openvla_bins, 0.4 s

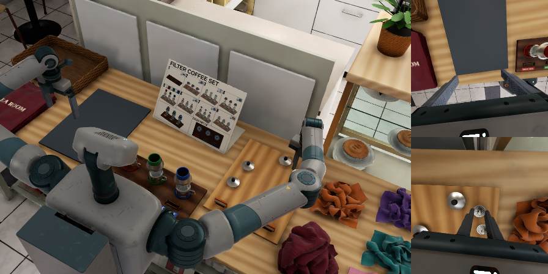R 405 138 1719, -3 68 73, 80 46 -39, 32. L -590 -113 1641, -3 68 73, 89 36 -29, 128. Base. Camera 1381, 3 -68 -73

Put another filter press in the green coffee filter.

129 129 129 128 128 128 63 128 128 128 128 128 128 255 128 128 128
